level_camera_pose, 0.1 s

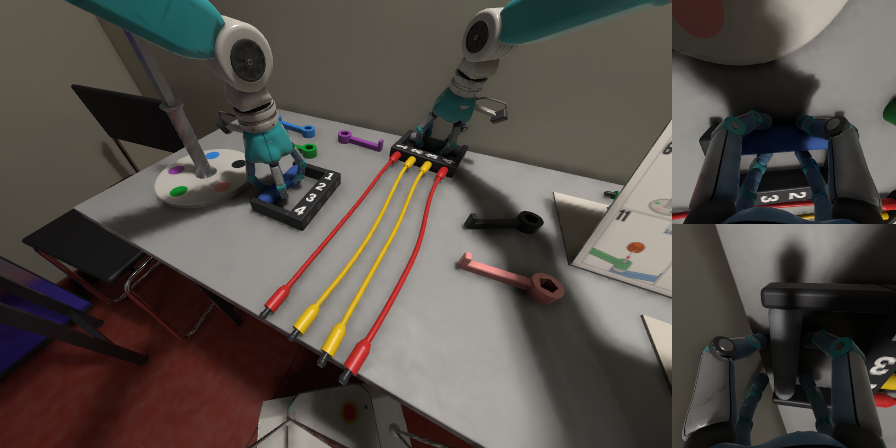R 243 276 520, -7 98 19, -98 -4 -19, 56, tips 0 -34 123, 35 0 123, 0 35 123, -34 0 123. L -108 278 358, 7 99 9, -32 -6 95, 40, tips 0 27 124, 27 0 123, 0 -27 124, -27 0 123. Base. Head -8 48. Camera 297, 0 74 67, 100 0 0
R561569380493598519402496481056t500500500i500500500m500500500r500500500 L473570339507599509468494595040t500500500i500500500m500500500r500500500 B500500500 E500500

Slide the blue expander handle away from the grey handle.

L473570339507599509468494595021t500477487i468500481m500532480r532500481 E501500
